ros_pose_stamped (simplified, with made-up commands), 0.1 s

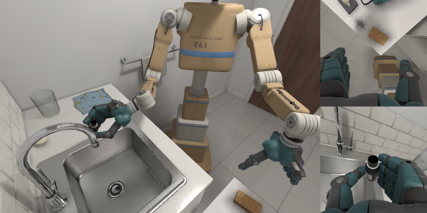R 597 -528 146, 46 -82 -35, -76 -56 32, 34, tips 0 -36 180, 43 24 184, 14 24 184, -14 24 184, -43 24 184. L 654 241 59, 0 0 -100, 0 -100 0, 156, tips 0 97 180, 43 -93 183, 14 -93 183, -14 -93 183, -43 -93 183. Camera 1062 -185 673, -78 -8 -62, -11 99 2
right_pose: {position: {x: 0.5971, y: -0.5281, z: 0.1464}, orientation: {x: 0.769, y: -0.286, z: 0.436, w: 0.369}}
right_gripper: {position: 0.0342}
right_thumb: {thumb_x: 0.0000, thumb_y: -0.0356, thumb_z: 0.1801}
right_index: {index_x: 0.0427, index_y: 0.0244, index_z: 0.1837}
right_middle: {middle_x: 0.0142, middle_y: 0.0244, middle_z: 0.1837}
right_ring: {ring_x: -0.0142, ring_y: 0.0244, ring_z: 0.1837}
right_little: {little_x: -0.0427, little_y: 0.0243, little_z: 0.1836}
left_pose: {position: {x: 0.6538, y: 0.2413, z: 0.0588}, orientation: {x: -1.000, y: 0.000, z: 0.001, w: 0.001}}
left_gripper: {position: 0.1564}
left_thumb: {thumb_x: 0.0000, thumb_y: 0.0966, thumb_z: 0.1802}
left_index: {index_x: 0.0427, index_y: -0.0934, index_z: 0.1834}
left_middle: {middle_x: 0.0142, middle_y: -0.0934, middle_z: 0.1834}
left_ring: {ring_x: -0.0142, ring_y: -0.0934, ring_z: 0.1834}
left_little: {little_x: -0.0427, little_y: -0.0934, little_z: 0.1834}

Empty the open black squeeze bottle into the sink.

right_pose: {position: {x: 0.5966, y: -0.5286, z: 0.1462}, orientation: {x: 0.774, y: -0.267, z: 0.430, w: 0.381}}
right_gripper: {position: 0.0193}
right_thumb: {thumb_x: 0.0000, thumb_y: -0.0253, thumb_z: 0.1769}
right_index: {index_x: 0.0427, index_y: 0.0201, index_z: 0.1819}
right_middle: {middle_x: 0.0142, middle_y: 0.0201, middle_z: 0.1819}
right_ring: {ring_x: -0.0142, ring_y: 0.0201, ring_z: 0.1819}
right_little: {little_x: -0.0427, little_y: 0.0201, little_z: 0.1819}
left_pose: {position: {x: 0.6538, y: 0.2416, z: 0.0589}, orientation: {x: -1.000, y: 0.000, z: 0.001, w: 0.001}}
